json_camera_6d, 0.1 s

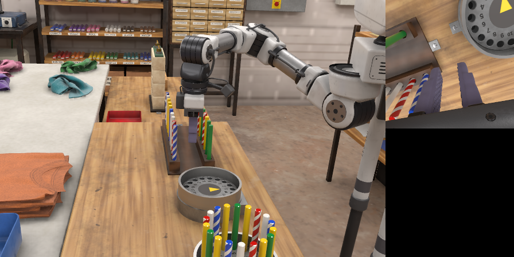R 0 19 1071, -4 92 38, -2 38 -93, 22. Base. Camera 555, 4 -93 -37
{"arm": {"position": [0.000, 0.019, 1.071], "rotation": [0.999, 0.044, -0.003, -0.020, 0.379, -0.925], "gripper": 0.022}, "base": [0.000, 0.000, 0.000]}

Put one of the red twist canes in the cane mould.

{"arm": {"position": [-0.009, -0.006, 1.081], "rotation": [0.984, 0.100, -0.144, -0.172, 0.368, -0.914], "gripper": 0.022}, "base": [0.000, 0.000, 0.000]}
